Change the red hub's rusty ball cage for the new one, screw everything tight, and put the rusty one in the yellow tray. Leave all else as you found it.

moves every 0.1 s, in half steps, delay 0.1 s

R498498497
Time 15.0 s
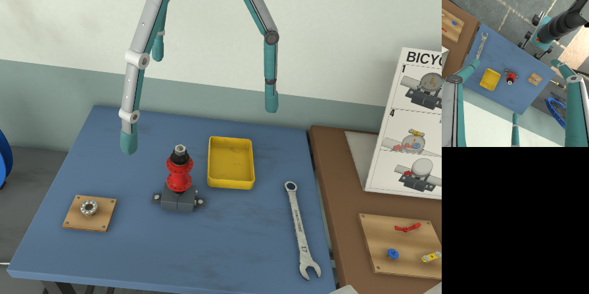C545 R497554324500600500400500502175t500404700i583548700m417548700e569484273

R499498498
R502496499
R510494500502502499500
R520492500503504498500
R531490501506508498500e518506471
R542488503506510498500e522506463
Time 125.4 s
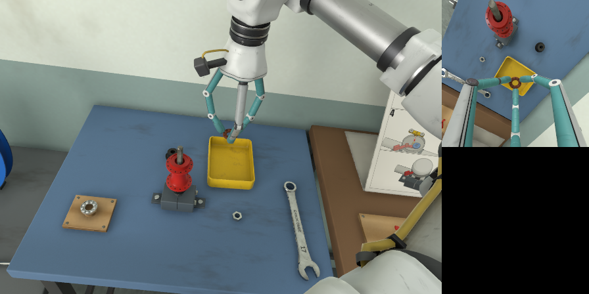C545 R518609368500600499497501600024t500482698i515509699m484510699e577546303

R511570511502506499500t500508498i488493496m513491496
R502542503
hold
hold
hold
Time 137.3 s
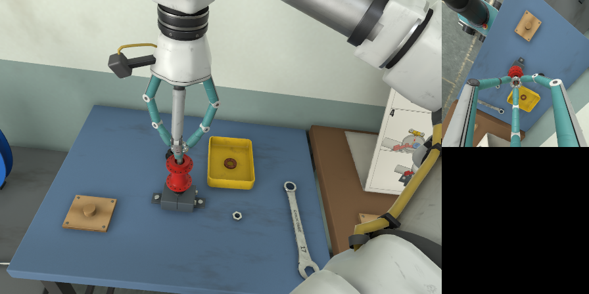C545 R493594343500600500500500600024t500483699i517510699m484510699e573538308

R499512498e506510495
R499512498
R498512497
R498512497
R498512497
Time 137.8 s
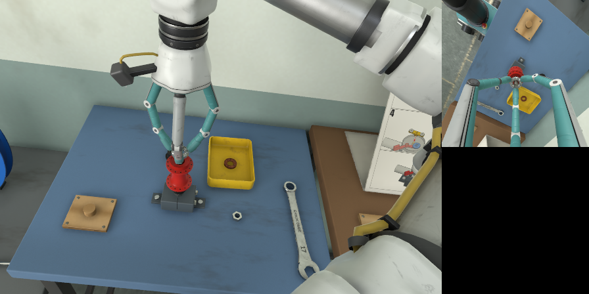C545 R494597343500600500500500600024t500483699i517510699m484510699e573539308

R498512497
R497512500
R497512500
R499512498
R498508497
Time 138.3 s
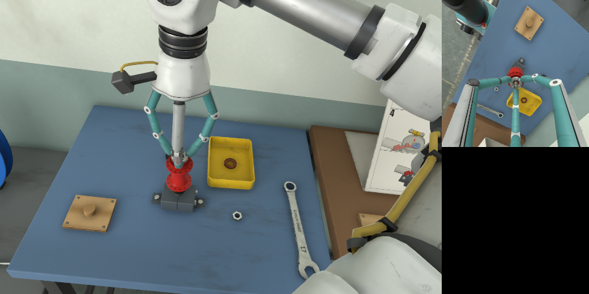C545 R493600343500600500500500600024t500483699i517510699m484510699e573540308

R498504497
hold
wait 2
Rt500506498i489495496m510494496
Rt500502499i496498499m503498499
Rt500499500i501500500m499500500
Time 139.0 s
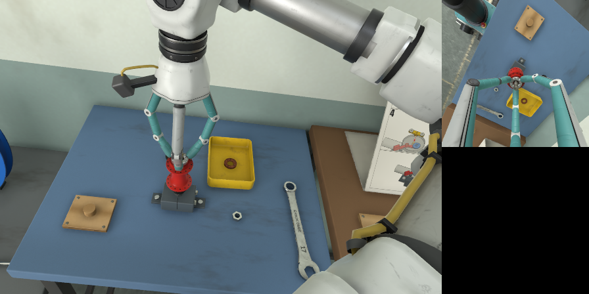C545 R494601343500600500500500600025t500483699i516510699m484510699e573541308

Rt500499500i501501500m499501500
Rt500499500i502501500m498501500
Rt500498500i502501500m498501500
Rt500494500i505502500m495503500
Rt500492500i505503500m494503500
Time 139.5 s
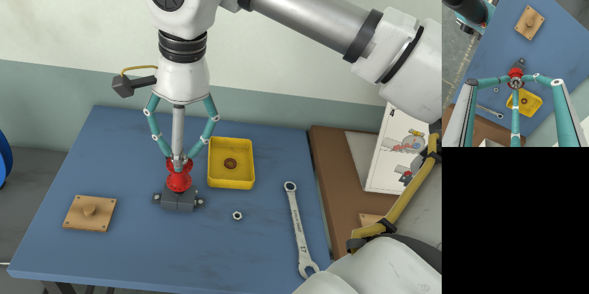C545 R493601343500600500500500600031t500480699i519512699m481512699e573541308

Ri504502500
hold
R499496498t500499500
R499488498
R499476498
R496464498
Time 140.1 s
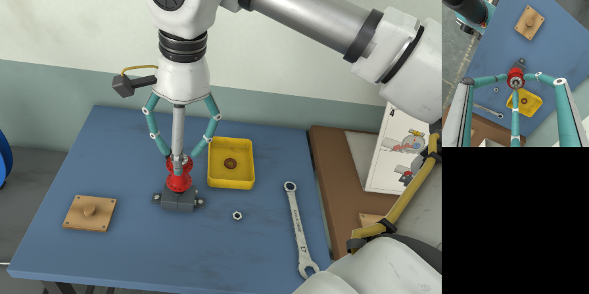C545 R494601343500600500500500600043t500472699i524514699m476514699e573541307

R496458498
R496454498500498500500
R497452502500496500500
R494456522500490500500
R490466546500486500500
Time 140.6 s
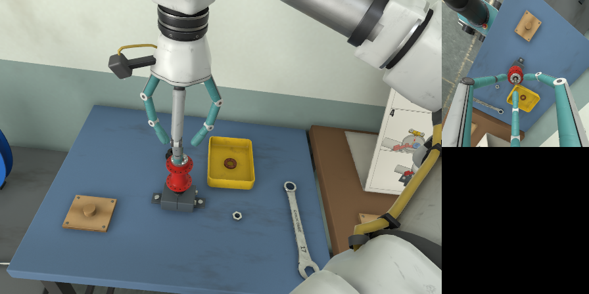C545 R493593343500600500499500600043t500472699i524514699m476514699e573538308

R481490577500480500500e466492531
R477516601500476500500
R476550607502474499500
R477580601502472499500
R482604582502472499500
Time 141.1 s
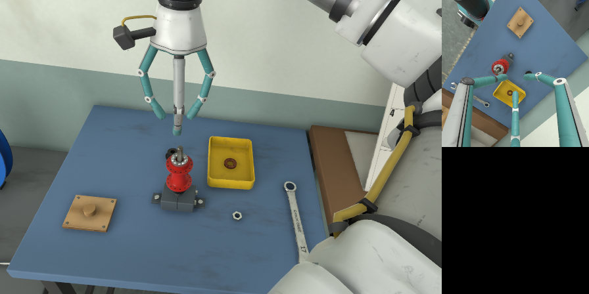C545 R490593359500600499486501599043t500472699i524514699m476514699e565537315

R484616565502472499500
R489618544503476500500
R492610529503480500500
R494586515
R498558507
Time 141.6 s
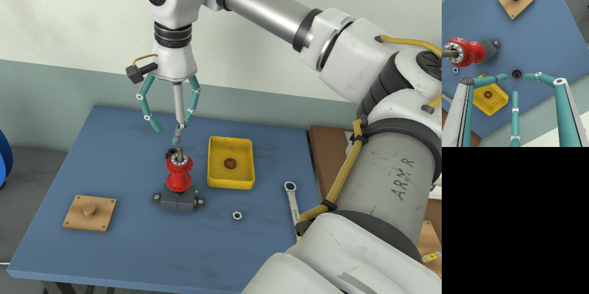C545 R488616372500600499468501595043t500472699i524514699m476514699e559548320

R498532501
hold
hold
hold
hold
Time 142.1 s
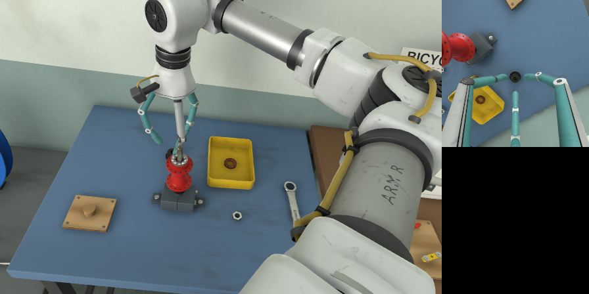C545 R487624373500600500465500594043t500472699i524514699m476514699e559551320

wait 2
R498508497
R498518497
R498532497
R498536497
R498532497
R498522497
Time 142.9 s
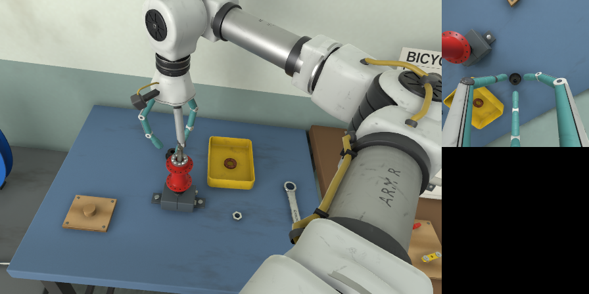C545 R487628373500600500465500594043t500472699i524514699m476514699e559553320

hold
hold
hold
hold
Rt500504500i496498500m503498500
R499498498
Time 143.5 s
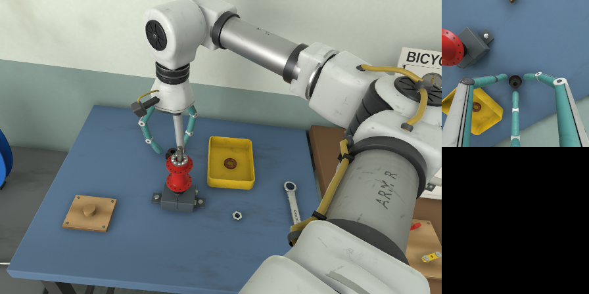C545 R487631373500600500465500594043t500472699i524514699m476514699e559555320

Ri496498500
Rt500504500i496498500m503498500
Ri497498500m503498500
Rt500504500i497497500
Rt500504501i497498501m503498501
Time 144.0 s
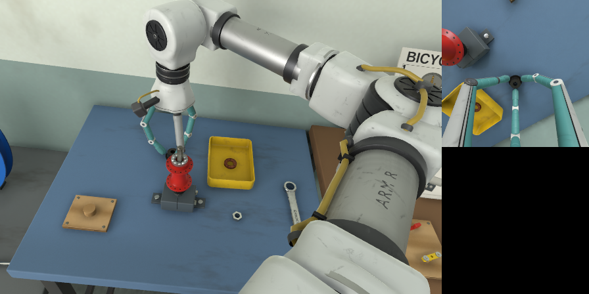C545 R487631373500600500465500594030t500479699i518511699m481511699e559555320

Ri496498501m503498501
Rt500504500i496498500m504498500
Rt500506500i495497500m505497500
Rt500501500i499499500m505497500
Rt500503499i496497498m503498499
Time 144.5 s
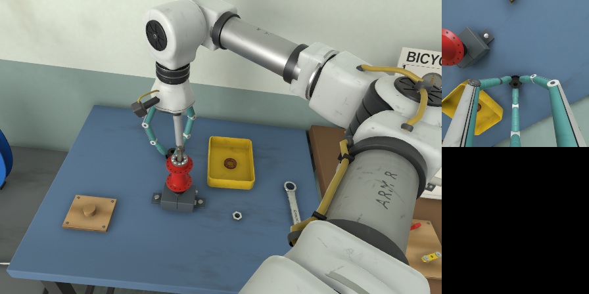C545 R487631373500600500465500594021t500484700i514509700m485509700e559555320

Rt500508497i488493495m510494496
Rt500512495i484491493m513492494
R499494498
R498488497i486492495
R496478498t500510497m513492495
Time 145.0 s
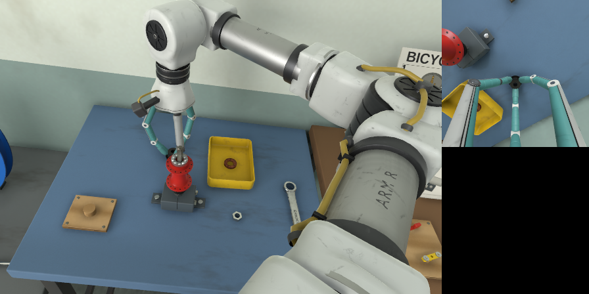C545 R487631373500600500465500594019t500485699i513508699m485509699e559555320

R496468498e503482500
R498450497500498500500
R500428493500494500500
R502404483500488500500
R504388472500480500500
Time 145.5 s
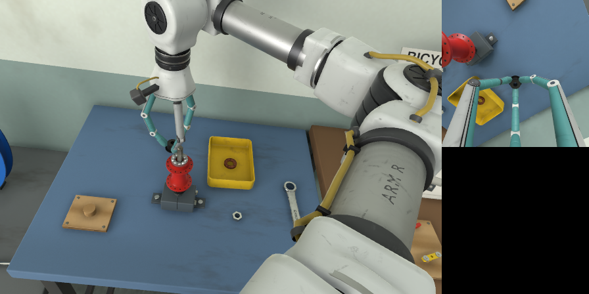C545 R487622373500600500464500593019t500485699i513508699m485509699e559551320

R505378461500474500500
R506376452499472498500t500511497i486491494m515491494
R509380443499472498500t500512496i484490493m516490493
R513388429499470498500t500514496i482489493m518489493
R515410415500472500500t500515495i481488492m519489492e538462464
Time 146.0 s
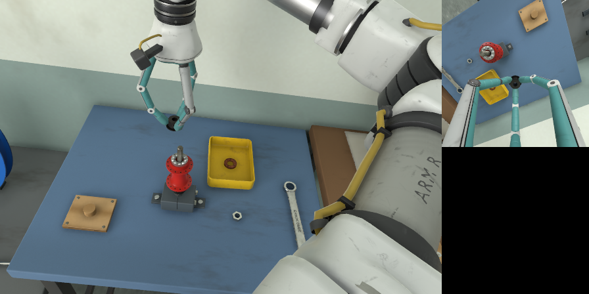C545 R489598364500600500448500585019t500485699i513508699m486508699e562541318

R520436404500474500500
R516462407500478500500
R515484421
R509500443497492500500
R505510464
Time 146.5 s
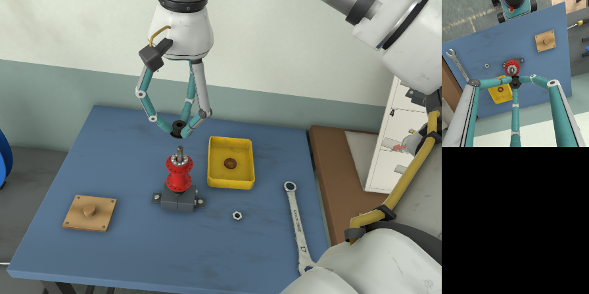C545 R493588347500600501435499576018t500485699i513507699m486509699e570536310

R501514479
hold
hold
Ri481489492m518487492
hold
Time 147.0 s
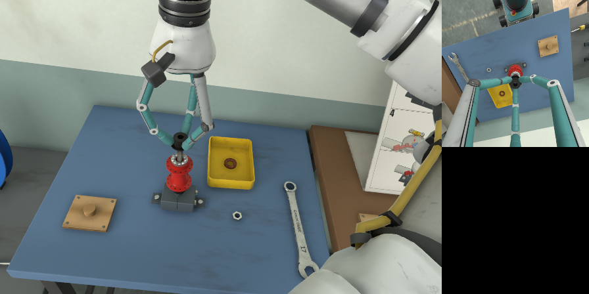C545 R494590343500600500434500575018t500485699i513507699m486509699e572537308

hold
Rt500512496i484491494m516490493
R496500498t500510497i487493495m513491494
R498504497
R498508497i487492495
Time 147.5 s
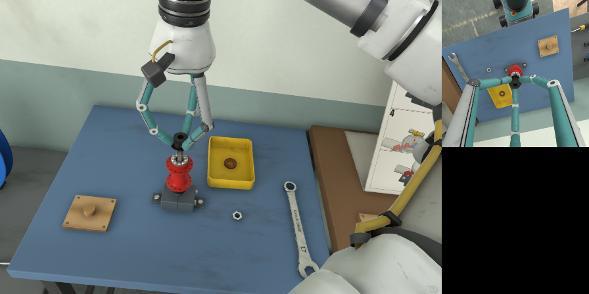C545 R493590343500600500434500575019t500485699i513508699m485508699e572537308

R498510497m513491495
R498512497
R498512497
R498512497
R499512498
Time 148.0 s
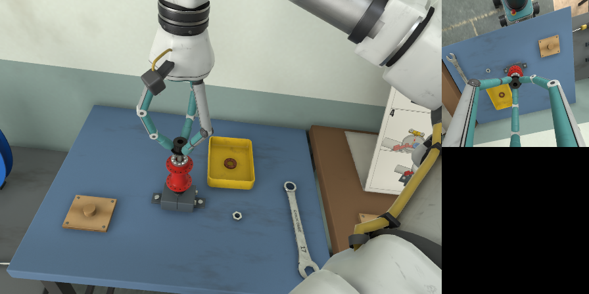C545 R493593343500600500434500575019t500485699i513508699m485508699e572538308

R497512500
R497512500
R498512497
R498510497
R498508497
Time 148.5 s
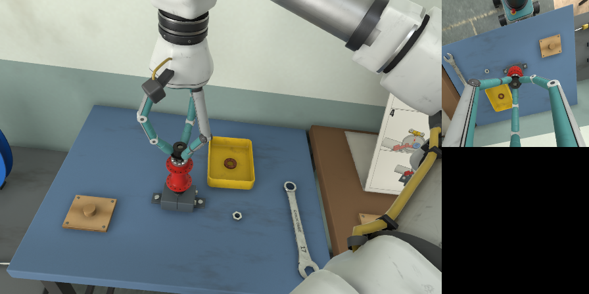C545 R493596343500600500434500575019t500485699i513508699m485508699e573540308

R499506498
hold
R499502498
R498502497
R498502497
R498504497
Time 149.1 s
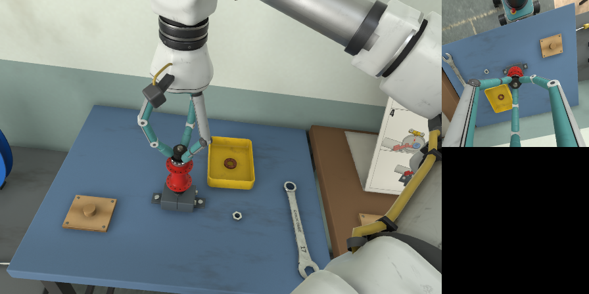C545 R493597343500600500434500575019t500485699i513508699m485508699e573541308

Rt500511497i486490495m516491494
R499498498t500513496i484489494m518490493
Rt500514496i482488493m520488492
hold
Rm519488492
R498498497
hold
Rt500513496i483489493m518489493
R496498498502504499500t500510497i487491495m514491494
R497498500502508499500i486491495m515491494
R497498500502526499500
R499498498500550500500t500511497
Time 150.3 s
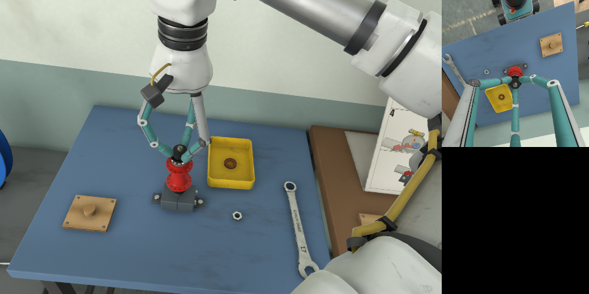C545 R493597343500600500436500577019t500484699i513507699m486508699e573540308

R499498498500584500500
R499500498500616500500
R497500500500636500500m513490495e504490495
R496500498502646499500
R498498497502650499500t500512496i483492494m514489494
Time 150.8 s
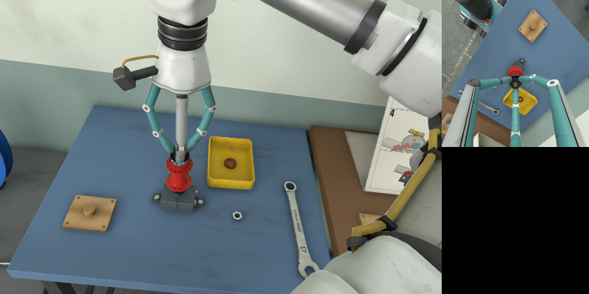C545 R493597343500600500500500600019t500484699i514507699m486509699e573540308

R498498497503652500500t500514496i481491493m516488493
R499498498501652502500t500515495i479489492m519486492
R499498498501652502500t500516495i479488491m520486491e507494492
R499500498500652500500
R498498497500652500500
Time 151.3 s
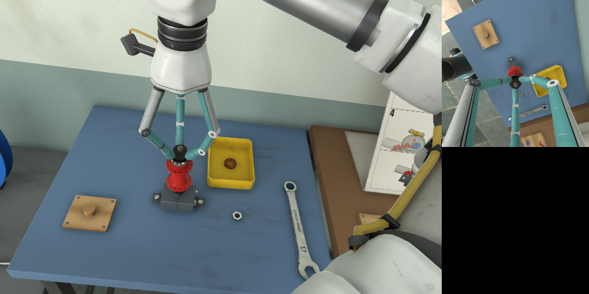C545 R493597344500600500588500548018t500485699i513507699m486509699e573538308

R498498497500652500500e505492494
R498498497501652502500
R498498497501652502500i478489491m518485492
R498500497500652500500e505492494
R498498497500652500500
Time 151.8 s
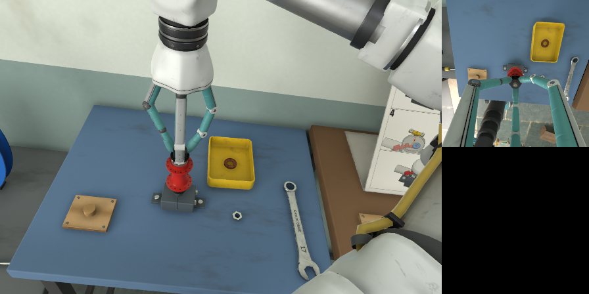C545 R494598344500600500584500445018t500485699i513507699m486508699e573536307

R496498495500652500500
R495498496500652500500
R495498496500652500500e505488494
R496498498500650500500
R496498498500650500500
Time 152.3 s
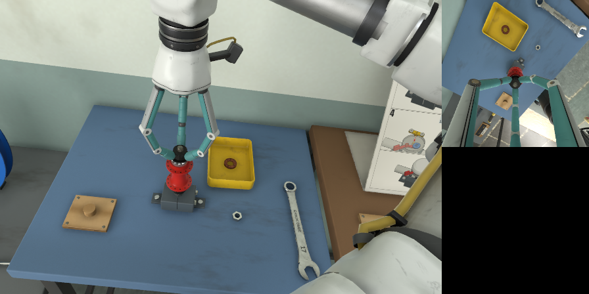C545 R494598344500600500502500400018t500485699i513507699m486508699e573534307

R496500498500652500500
R496498498500652500500
R496498498502652499500e504490495
R496498498503652500500
R496498498501636502500
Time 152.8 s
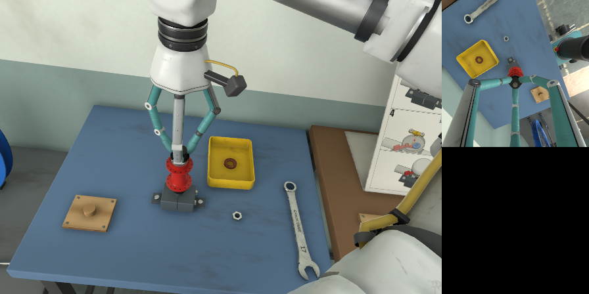C545 R494598343501600500408501460018t500485699i513507699m486508699e573532306

R497498500501612502500
R497498500500576500500e504494495
R497498500500542500500
hold
hold
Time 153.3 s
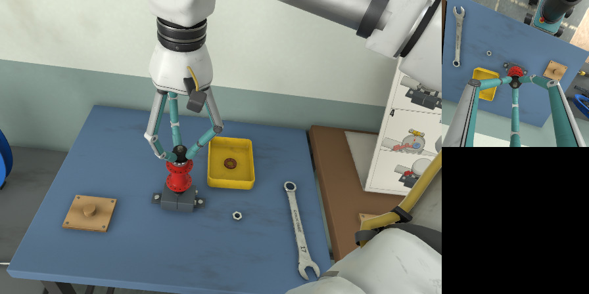C545 R493598343501600500403501523018t500484699i513507699m486508699e573530306

hold
Rt500515494i480490492m518487492
R497500500500494500500t500507498i490495497m509494497
R497500500500484500500t500500501i500500501m500500501
R497498500500462500500t500499500i501501500m499501500
R499500498500436500500t500499500i501501500m499501500
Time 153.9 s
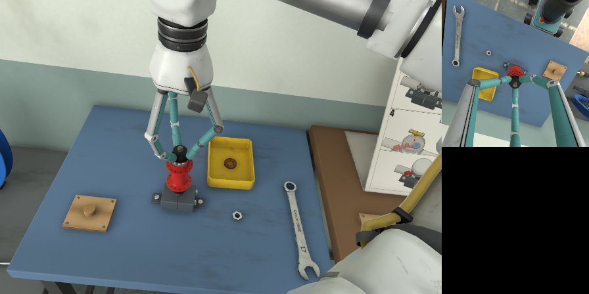C545 R493598343500600500402500519021t500483700i514508700m485508699e573530306

R499500498500402500500t500499499i502501499m498501499
R498498497502376499500t500497500i503501500m497502500e502508499
R498496497500358497500m498501500
R498496497500350497500t500498500i502501500
R498498497499346498500
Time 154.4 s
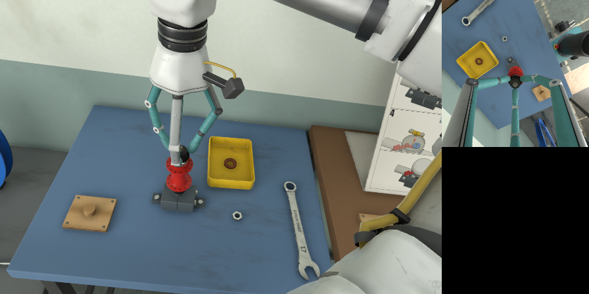C545 R493598343500600500416501446028t500479700i517510700m482510699e573532306

R499498498500346500500i501501500m499501501e505512496
R499498498500346500500
R499496498500346500500
R498498497499346498500
R497498500499346498500
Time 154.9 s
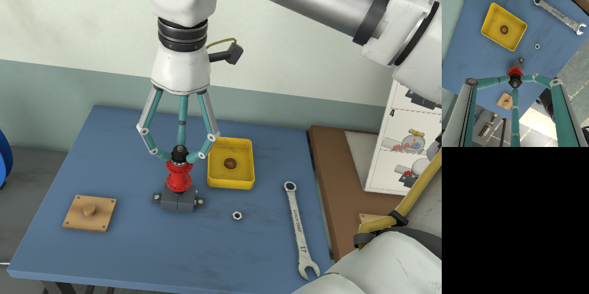C545 R494598343500600500509500400030t500479699i518511700m481511700e573534307

R496498498500346500500e502508499
R498498497500346500500
R498496497500346500500
R499496498500346500500
R499498498500346500500
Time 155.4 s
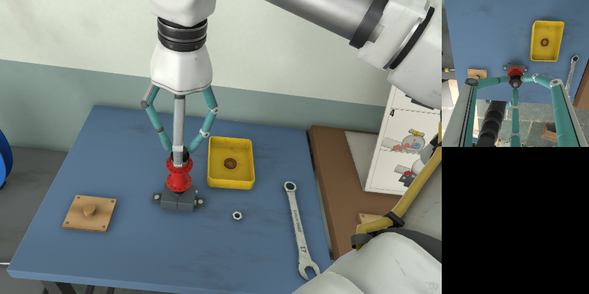C545 R493598343500600500593500463030t500479699i518511700m481511700e573536307

R499498498500346500500e503510498
R499498498500346500500
R498498497502344499500
R496498498500344500500
R498498497499346498500e500506500
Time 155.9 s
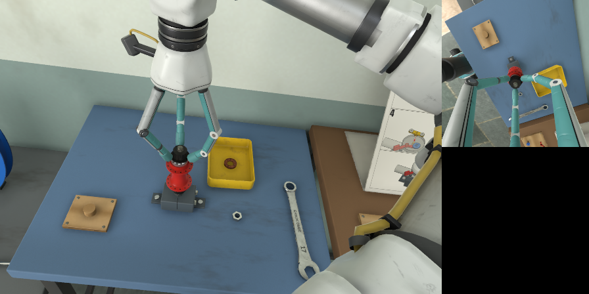C545 R493598344500600501576500566030t500479699i518511700m481511700e573538307

R498496497499346498500
R499496498499346498500
R499496498500346500500
R497498500500350500500
R497498500500372500500e503508498
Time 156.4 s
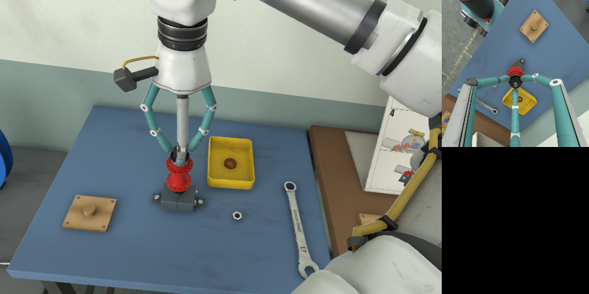C545 R493597343500600500476500597030t500479699i518511700m481511700e573540308

R498498497500400500500
R498498497502438499500
hold
hold
hold
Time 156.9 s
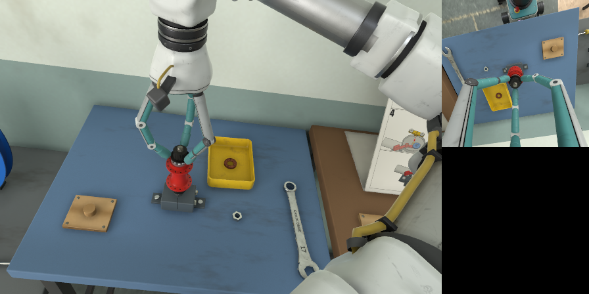C545 R493598343500600501428500570030t500479699i518511700m481511700e573541308

hold
R499498498499506498500t500502500i497498500m503498500
R499498498500514500500t500505500i496497500m505497500
R497498500500538500500i496497500m505497500
R499498498500564500500t500505500i495497500m505497500
R498498497500598500500t500501500i498499499m502499499e502492496
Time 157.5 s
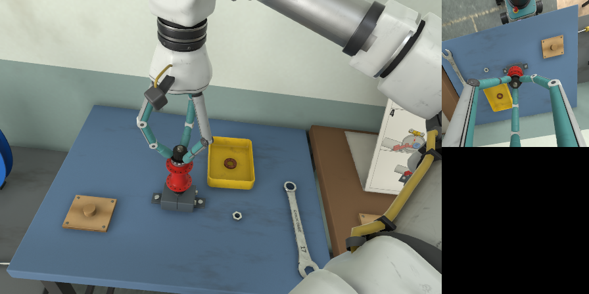C545 R493598343500600501431500572023t500482699i515509700m484509700e573541308

R498498497500624500500t500507497i490496496m509494496
R498498497501642502500t500513495i483491493m517489493
R498498497501650502500t500516494i478488491m521486491
R497496500501654502500e505492494
R497496500500654500500
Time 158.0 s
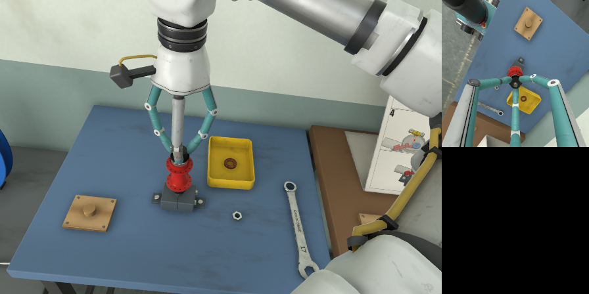C545 R494598343500600500511500599019t500485698i514507699m486508699e573540308

R497496500500654500500i478489491
R498496497500654500500
R498496497501654502500e508494491
R498496497503654500500
R498496497502654499500
